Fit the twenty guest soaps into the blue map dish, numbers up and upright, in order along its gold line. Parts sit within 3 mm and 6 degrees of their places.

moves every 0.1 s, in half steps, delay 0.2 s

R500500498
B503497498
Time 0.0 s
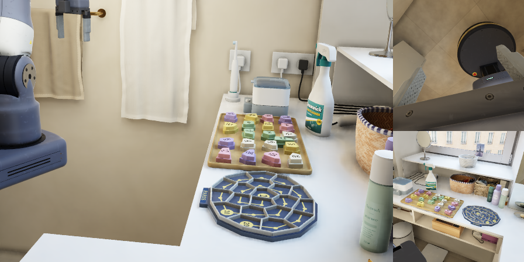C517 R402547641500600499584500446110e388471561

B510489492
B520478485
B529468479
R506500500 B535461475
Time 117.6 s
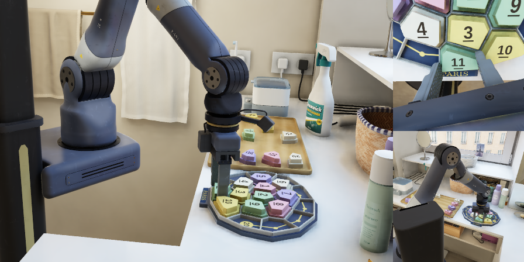C517 R517600466500600500517500401057e472485509

hold
hold
hold
R500478500
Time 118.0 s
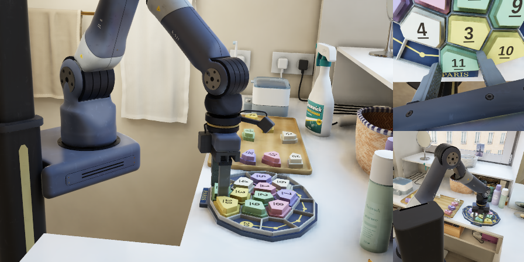C517 R517600467500600500517500401055e472485509

R501458506500498500483
R510456531500490500500
R521466560500482500500
R529476585500476500500
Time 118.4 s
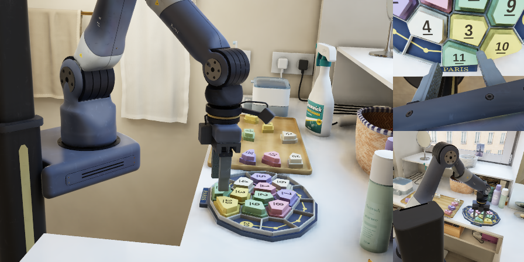C517 R519593471500600500522500402041e470482513

R532482599500472500500
R537484606500470500500
R537488604500472500500
R535492607500472500500
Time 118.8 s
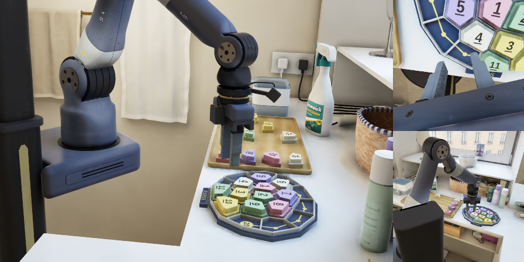C517 R525589489500600500539500408038e469478523

R535494605502470500500
R535496606502470500500
R535496606502470500500
R537498606502470498500
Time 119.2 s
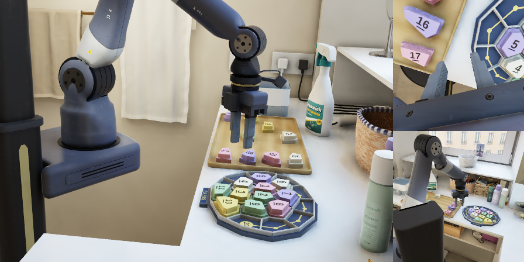C517 R533588512500600500558500419038e471477533

R537498606502470498500
R535500603500472500500
R535502603500472500500
R537502606502470500500
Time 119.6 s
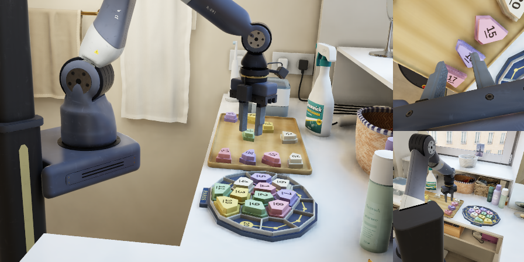C517 R541587534500600499575500433038e474478541

R535502603502472500500
R535504605502472500500
R535506605500470500500
R535508605500470500500
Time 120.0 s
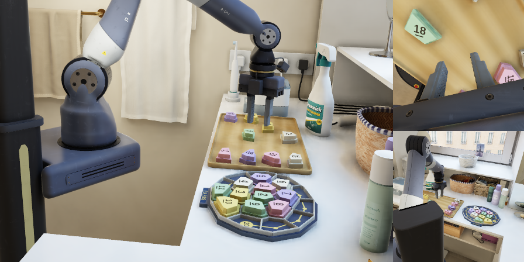C517 R549588560500600500589500454038e480481550

R535510603502472500500
R534512597502472500500
R531512587502472498500
R522512568502474498500
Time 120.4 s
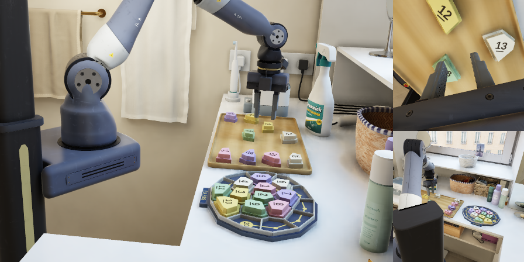C517 R556590579499600500596500471038e488487560

R513510543500482500500
R506504519500490500500
hold
hold
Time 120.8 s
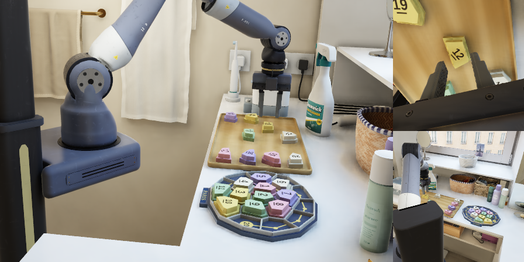C517 R560593590500600500599500486038e492492565

hold
hold
hold
R498498496
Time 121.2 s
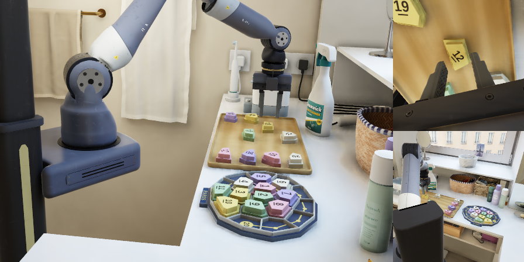C517 R560593590500600500599500486038e492492565

R497498494
hold
hold
hold
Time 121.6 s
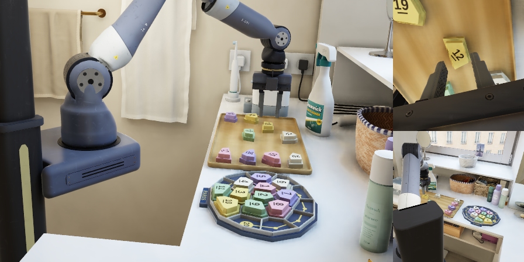C517 R560592589500600500599500486038e491491565

R498518500
R498536502
R498536502500502500500
R498526500
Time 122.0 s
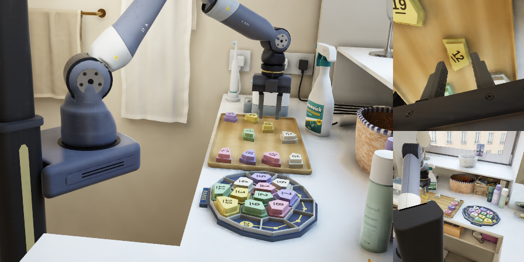C517 R560597590500600500599500485038e493493566

R498514498
hold
hold
R500498498500500500485
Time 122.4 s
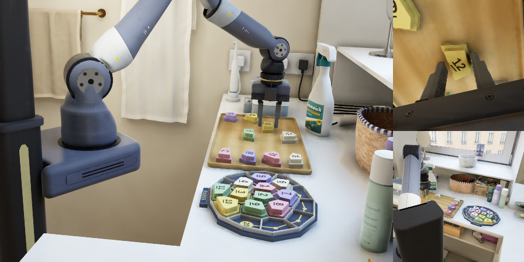C517 R560600590500600500599500485038e494494566

hold
hold
hold
hold
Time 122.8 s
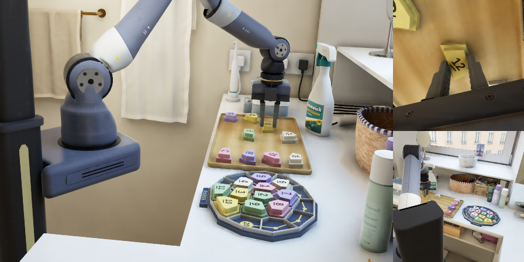C517 R560600590500600500599500485026e494494566

R498498500502500500495
hold
hold
R500486498
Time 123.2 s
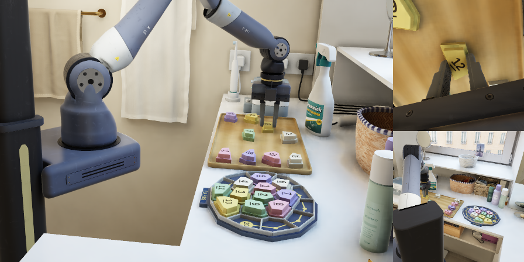C517 R560600590500600500599500485026e494494566

R500472498
R500462500
R497460494
R488460471498502500500
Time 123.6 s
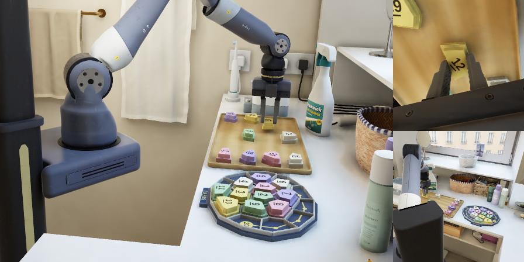C517 R560595590500600501599500485026e493492565

R479466442500504500500
R470474417500506500500
R466480403500508500500
R463486396500508500500
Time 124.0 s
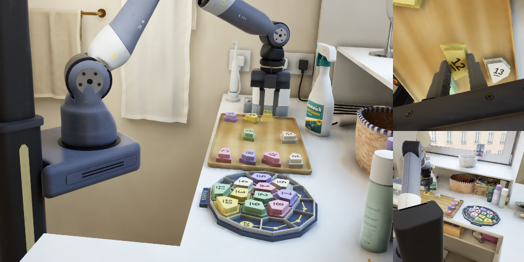C517 R556588579500600500598500482026e487486559

R463490396498508500500
R463492396498508500500
R463496398498508500500
R463498396500508500500
